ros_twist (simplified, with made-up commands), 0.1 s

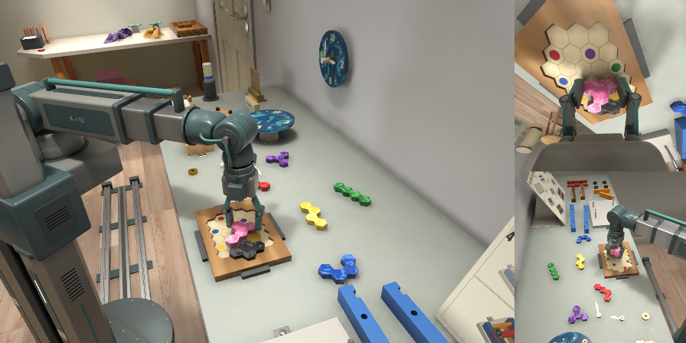R 111 -575 958, 0 0 -100, 34 -94 0, 56. Base. Camera -442 -978 1497, 72 47 -51, 52 -85 -5

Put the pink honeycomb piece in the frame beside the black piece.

twist: {linear: {x: 0.000, y: 0.000, z: -0.023}, angular: {x: 0.00, y: 0.00, z: 0.00}}
gripper: {position: 0.046}
cmd_vel: {linear: {x: 0.000, y: 0.000}, angular: {z: 0.00}}
